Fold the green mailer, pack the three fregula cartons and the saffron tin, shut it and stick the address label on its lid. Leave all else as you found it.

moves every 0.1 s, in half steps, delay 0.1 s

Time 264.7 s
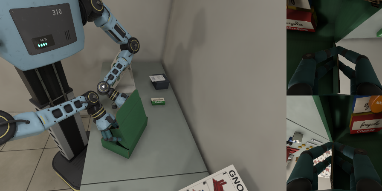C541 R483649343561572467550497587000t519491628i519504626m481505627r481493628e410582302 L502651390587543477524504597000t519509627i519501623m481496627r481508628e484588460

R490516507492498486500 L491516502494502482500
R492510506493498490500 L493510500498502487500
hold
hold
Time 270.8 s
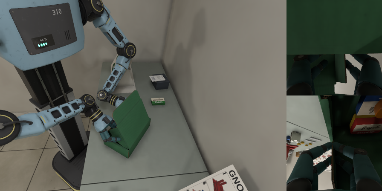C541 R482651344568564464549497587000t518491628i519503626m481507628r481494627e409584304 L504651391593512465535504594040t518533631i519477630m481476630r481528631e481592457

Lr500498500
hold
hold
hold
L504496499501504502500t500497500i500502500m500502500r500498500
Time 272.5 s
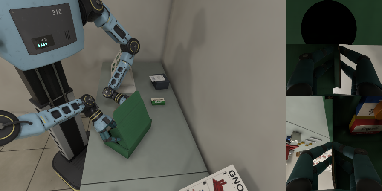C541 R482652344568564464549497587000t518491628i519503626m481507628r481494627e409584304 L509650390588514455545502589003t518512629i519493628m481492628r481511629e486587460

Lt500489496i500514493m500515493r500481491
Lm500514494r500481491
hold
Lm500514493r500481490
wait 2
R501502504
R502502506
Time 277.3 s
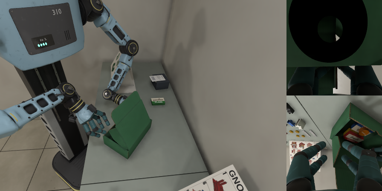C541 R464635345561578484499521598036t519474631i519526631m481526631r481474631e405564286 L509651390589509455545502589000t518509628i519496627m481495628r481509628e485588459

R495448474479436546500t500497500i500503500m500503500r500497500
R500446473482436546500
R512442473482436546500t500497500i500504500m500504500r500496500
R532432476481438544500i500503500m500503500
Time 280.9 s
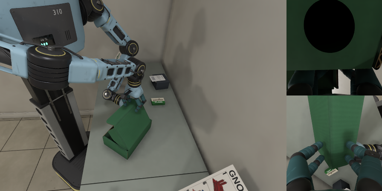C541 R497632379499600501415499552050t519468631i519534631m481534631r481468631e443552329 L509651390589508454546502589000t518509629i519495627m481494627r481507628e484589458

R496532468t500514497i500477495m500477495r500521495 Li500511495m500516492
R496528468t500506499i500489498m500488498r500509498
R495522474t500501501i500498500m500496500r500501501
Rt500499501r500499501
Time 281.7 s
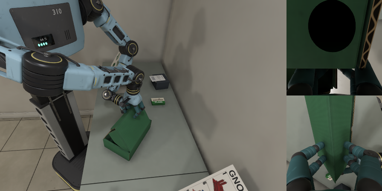C541 R496636374500600501415499552042t518471631i519529630m481530630r481473630e442553327 L508651390589508454546501589000t518509629i519495628m481493628r481506627e484589458

R498512491497500500500i500498500m500497500r500500501 Lt500498499i500503499m500504498r500495498
Rt500504499i500492499m500491499r500505499 Lt500501500i500499500m500499500r500501500
Lt500503500i500497500m500497500r500503500
Lt500505500i500495500m500495500r500505500
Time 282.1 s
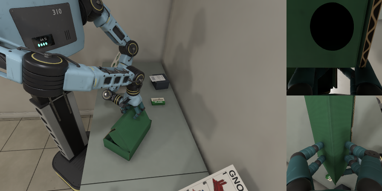C541 R496636374499600501415499552044t518470630i519530630m481531630r481472630e442554327 L508651390589508455546501589001t518510629i519493628m481491628r481507628e484589458

Lt500508501i500489501m500491501r500510501
Rr500505500 Lt500507501i500486502m500489502r500510502
Lt500506502i500489503m500489503r500508503
R500510493 L493498500i500495502m500490503r500505503
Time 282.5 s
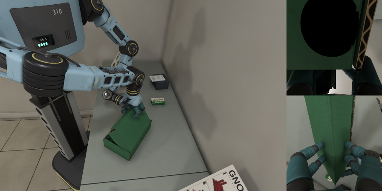C541 R496636374499600501415499552043t518471630i519530630m481531630r481472630e442553327 L509651390589508455545501589019t518518630i519483630m481482629r481516629e484589458

R501514492499494498500 L480504507r500503502
R501516492499490498500 L463508518m500495501
R501516492t500502500i500493499r500504499 L452508526r500501500
Rt500500501i500495500m500495500r500501500 L447504530m500499500
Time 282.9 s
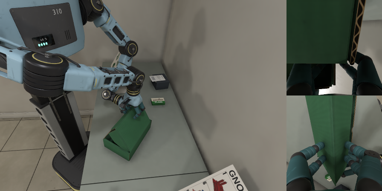C541 R497637373499600501413499549041t518473630i519530630m481530630r481473630e442554327 L505652392589508455545501589024t518520631i519480631m481475632r481520631e483590459

Rt500498501i500497500m500497500r500499500 L446502531
Ri500499501m500499501r500498501 L446500531m500502500
Rm500500501r500498501 L446500531m500504500
Rt500499500i500501500m500501500 L451498532m500505499
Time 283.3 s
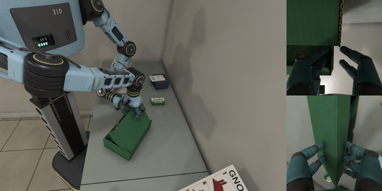C541 R497638373500600501412499548042t518471631i519529631m481530631r481472630e442554327 L496653398589509455546502589024t518520631i519480631m481475632r481520631e480591462

Rr500498500 L474496542e499496518
Rt500499500 L501494554
Ri500498500r500501500 L520492563
Rt500503500i500493499m500494500r500506499 L529490566501498502500
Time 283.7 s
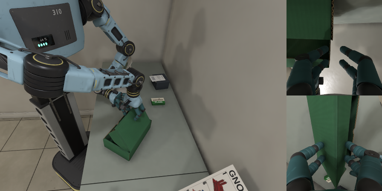C541 R497638373499600501412499548045t518470631i519531631m481531630r481470631e442555327 L493652406588509454546502589024t518520631i519480631m481479631r481520631e480589467

Rt500504500i500491499m500492499r500508499 L542476576514490509500
R499502498499500498500i500492499m500491499r500506499 L558460581530480520500
R494506502495500494500m500493499 L576442561546474531500
R486512505492500486500i500496500m500496500r500503500 L586434531553472538500e540390560
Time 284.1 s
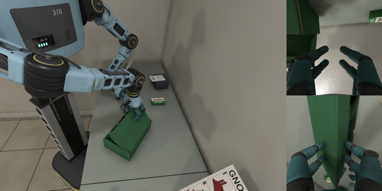C541 R497638373500600500412500548041t518472631i519528631m481528630r481472630e442555327 L501648419590521463539495592024t518520631i519480631m481479631r481520631e485576479

R479518508489500478500t500501500i500499500m500499500r500502500 L590428510557472542500e536398541
R473526510485498474500t501500500i500501500m500501500r500501500 L589430506559474546500
R471530512484498469500t500499500r500499500 L586442528559476546500
R472534513483500468500i500501500m500501500e499516508 L581458554558476544500
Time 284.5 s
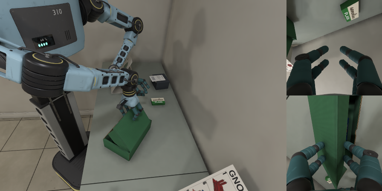C541 R494641374513599492413515547042t519471631i519529631m481529631r481472630e442553326 L518637423585553491528471591024t518520631i519480631m481479631r481520631e490560486

R474534512483500468500t500499500r500499500e493530508 L565480586556472541500
R480532510486500471500e492540509 L546498608553468538500
R486522505490500480500i500499500m500499500r500501500e492530506 L519516618555460534500
Rt500503500i500495500m500495500r500505500 L497528620558456531500
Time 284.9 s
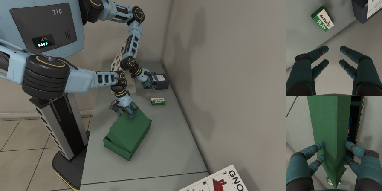C541 R491647376530594483418535545045t519470631i519531631m481531631r481470630e441558327 L528634439568569524524448582024t518520631i519480631m481479631r481520631e490553488

Rt500505499i500493499m500493499r500507499 L482534616563452530500
L475538614563452530500
Rt500504499r500506499 L471538612563450530500
Rt500502500i500497500m500497500r500503500 L469536606560452527500
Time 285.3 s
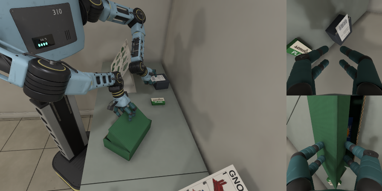C541 R490648376533593482419537545041t519471630i519529631m481529631r481471630e441559327 L525640460543564564516425564024t518520631i519480631m481479631r481520631e493558483

Rt500500501i500499500m500499500r500501500 L476524575542466519500
hold
Rt500499500i500501500m501500500r500500501 L494502512510494503500
Rr500500501 L497500502
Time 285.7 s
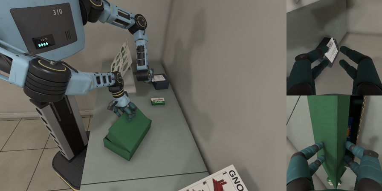C541 R490647376533593482419537545043t519470631i519529631m481529631r481470630e441559327 L522644472524551583514414549024t518520631i519480631m481479631r481520631e494562479

Rm500501500
Rt500502500i500498500m500498500r500502500
Rt500505499i500494499m500494499r500507498
Ri500493499m500492499r500508498
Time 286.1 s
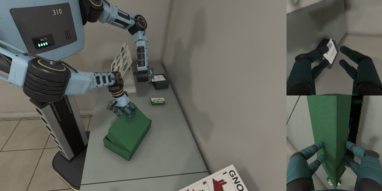C541 R490647377533593482419537544045t519470631i519531631m481531631r481469631e441559327 L522644473523550584514413548024t518520631i519480631m481479631r481520631e495562479

Ri500493499 L497500500
Rt500502500i500495500m500495500r500504500 L497500500
Rt500501500i500498500m500498500r500502500 L497500500
Rt500500501i501500500m500499500r500501500
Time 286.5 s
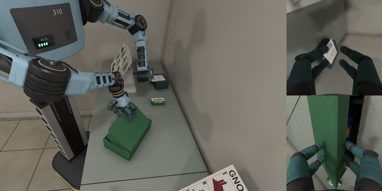C541 R490648376533593482419537545041t519471630i519528631m481528631r481471630e441559327 L522644473523550584514413548024t518520631i519480631m481479631r481520631e495562479

Rm501500500r501500500
Rt500499500i500501500m500501500
Rr501500500
hold
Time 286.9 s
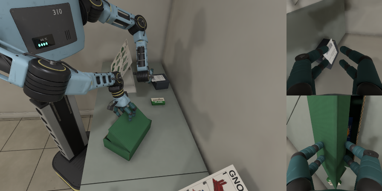C541 R490648376533593482419537544045t519470631i519530631m481530631r481470631e441559327 L522644473523550584514413548024t518520631i519480631m481479631r481520631e495562479

Rt500502500i500498500m500498500r500503500
Rt500505499i501493499m501493499r501508499
R499504498499500496500
R496514501493500488500m501492498e493524508
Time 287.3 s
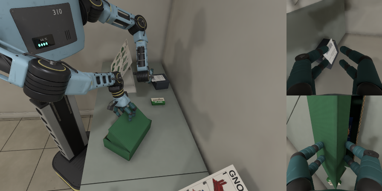C541 R490648376533593482419538545042t519471630i519529631m481529631r481471631e441559327 L522644473523550584514413548024t518520631i519480631m481479631r481520631e495562479

R488522504490500480500t500502500i501496499m501496499r501504499e488540511
R485528506486500475500t500500501i501498500m501498500r501501500e484550515
R486530505486500475500i501500500m501500500r501500500e482552519
R489528506488500477500t500499500i501501500m501501500r501500500e481548522
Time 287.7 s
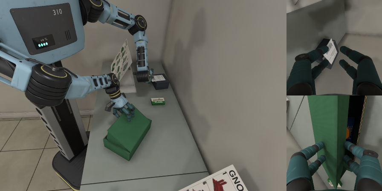C541 R489652377544586475424551541042t519471631i519529631m481529631r481470630e439566329 L522644473523550584514413548024t518520631i519480631m481479631r481520631e495562479

R491524504491500482500e482542516
R492516503500500497500i500499500m500499500e483532500
R492508503508502514500t500499500i500501500m500501500r500499500e483524488
R491502502516502528500t500497500i500502500m500502500r500497500
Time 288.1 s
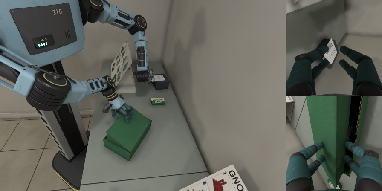C541 R487654378547584474426554541047t519468631i519531631m481531631r481468631e436572330 L522644473523550584514413548024t518520631i519480631m481479631r481520631e495562479

R490502503519500536500t500499500i500501500m500501500r500499500
R490502503520500537500t500498500i500502500m500502500r500498500
R492502503522500536500t500496500i500505500m500505500r500496500
R491502504521500534500t500496500i500506500m500505500r500496500
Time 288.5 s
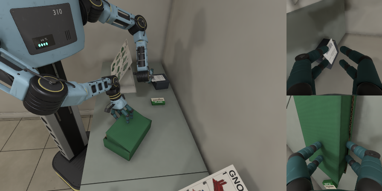C541 R486655379528595484417532546054t519464631i519534631m481534631r481464630e435572327 L522644473523550584514413548024t518520631i519480631m481479631r481520631e495562479

R491506504518500531500t500496501i500504500m500504500r500496501
R491510502516500528500
R493512500512500523500
R496514501510500517500
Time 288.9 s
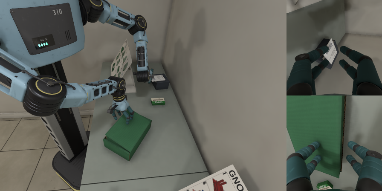C541 R484656380511599493413513548062t519460631i519538631m481538631r481460631e434573327 L522644473523550584514413548024t518520631i519480631m481479631r481520631e495562479

R496516501508500514500t500503500i500495500m500495500r500505500
R496516501507500510500t500509499i500487499m500487499r500514499
R496514501506500508500t500515498i500479497m500479497r500522497
R496512501t500515497i500482496r500522496
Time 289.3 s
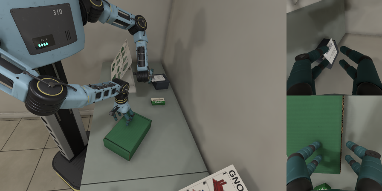C541 R484659380504600498413505548045t519467631i519528630m481528630r481468631e434574329 L522644473523550584514413548024t518520631i519480631m481479631r481520631e495562479

R497510500502500503500t500506499i500494499m500494499r500510498
R496510498t500498501i500505501m500505501r500498501
R496512498t500494502i500511502m500510502r500490502
Rt500503501i500499501m500499501r500499501
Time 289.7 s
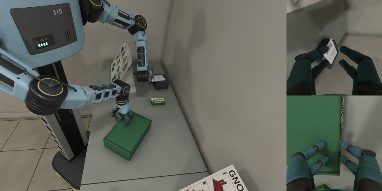C541 R484660380503600498413504548036t519472630i519524630m481524630r481477629e434575330 L521644473523550584514413548024t518520631i519480631m481479631r481520631e495562479

R498506497t500493501i500509501m500509501r500490501
R499494496i500508501m500508501r500490502
R498480487501502502500t500492501
R490470457499506498500i500506500m500506500r500492501
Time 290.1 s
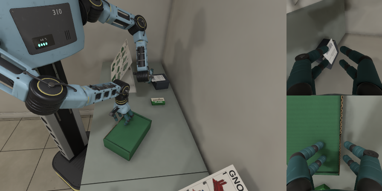C541 R484659380503600498413504549049t519466631i519532631m481532631r481469631e434574328 L522644473523550584514413548024t518520631i519480631m481479631r481520631e495562479

R480464427498510497500i500504500m500504500
R476464405496512495500r500497500
R474464399496514495500t500501500i500501500m500501500r500499500
R475466396496514495500e468468414
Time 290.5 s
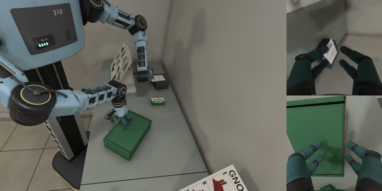C541 R480653366506600496416507554055t519464631i519535631m481535631r481465631e430571314 L522644473523550584514413548024t518520631i519480631m481479631r481520631e495562479

R476466398496514495500i500498500m500498500r500502500
R476466398496514495500t500505499i500492499m500492499r500508499
R474466399495514496500t500501500i500498500m500498500r500502500
R475466396495514496500t500501500
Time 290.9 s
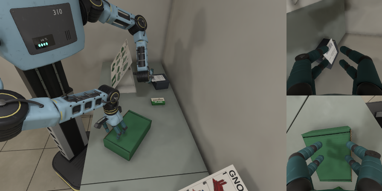C541 R477647348509599494421511561047t519468630i519531631m481531631r481469631e422565299 L522644473523550584514413548024t518520631i519480631m481479631r481520631e495562479

R476470408495512496500t500499501
R484480439498508497500
R491490472
hold
